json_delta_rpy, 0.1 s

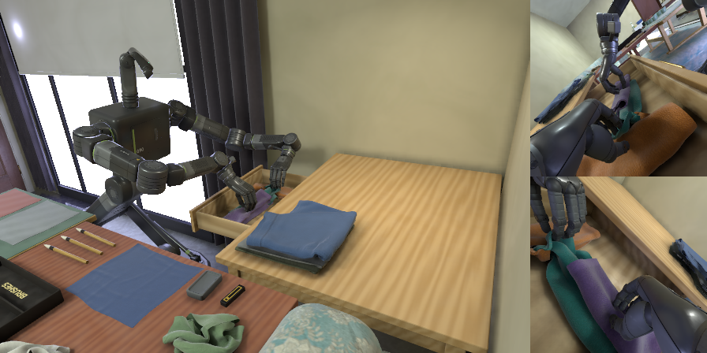R 511 110 707, 1 0 -100, 98 18 1, 15, tips 16 34 123, 21 63 124, 4 64 125, -13 61 122, -28 62 109. L 534 314 719, 1 -30 -95, -3 95 -30, 17, tips 15 -29 125, 20 -61 126, 4 -61 125, -13 -61 122, -27 -64 110. Base. Camera 1313 -963 1413, -50 77 -40, 85 52 -7

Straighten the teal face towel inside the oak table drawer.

{"right": {"grip": 0.18}, "left": {"position": {"x": 0.6, "y": 1.4, "z": 0.2}, "rotation": {"roll": 1.2, "pitch": 0.0, "yaw": 0.0}, "grip": 0.20}}
